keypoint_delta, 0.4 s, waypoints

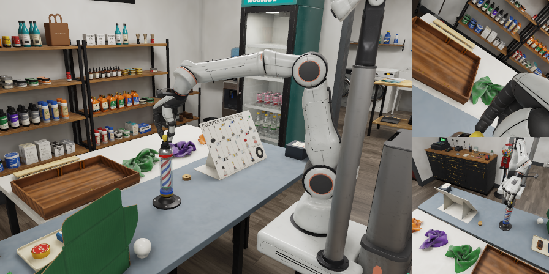R -157 411 1240, 2 100 0, -64 1 77, 17, tips 21 40 177, 21 93 178, 9 62 104, -14 56 92, -30 55 84. Base. Camera 714, 0 32 95, 100 -1 0

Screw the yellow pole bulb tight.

R501498501495501517495499484t500506500i501490500m500500501r499502502l500500500
